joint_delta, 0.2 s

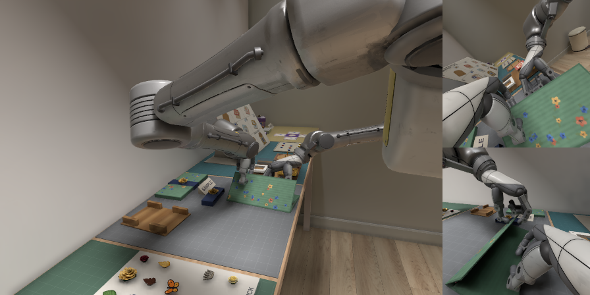R joints -8 56 -23 119 60 -34 26, 461 -297 12, -6 55 -83, 98 18 5, 11, tips 17 31 122, 18 71 124, 7 47 80, -11 44 71. L joints 72 12 -94 86 53 -26 25, 540 -250 61, 2 -15 -99, -16 98 -15, 12, tips 16 -31 122, 18 -71 124, 7 -47 80, -11 -43 71. Torso joints 782. Camera 97 542 426, 55 -79 -27, -83 -56 -4

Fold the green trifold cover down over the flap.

R501499498496503502496501t500499501i500500500m500500500r500500500 L534488487490560511471499t500500500i500500500m500500500r500500500
